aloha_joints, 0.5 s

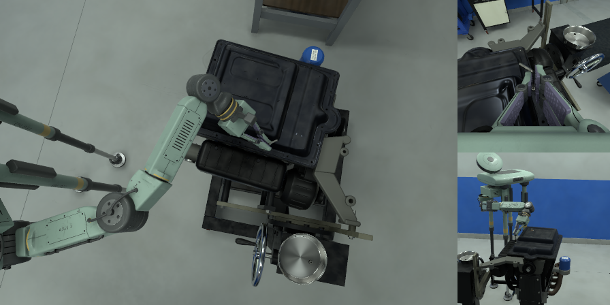R joints -64 105 -95 55 -128 98 90, 388 734 1022, 74 31 -59, 38 -92 0, 4. Torso joints 618. Camera 476 552 1885, -14 9 -99, 56 83 0
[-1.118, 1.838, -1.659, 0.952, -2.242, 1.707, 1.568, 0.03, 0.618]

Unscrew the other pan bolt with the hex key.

[-0.759, 1.840, -1.530, 1.418, -2.204, 1.387, 1.333, 0.00, 0.616]
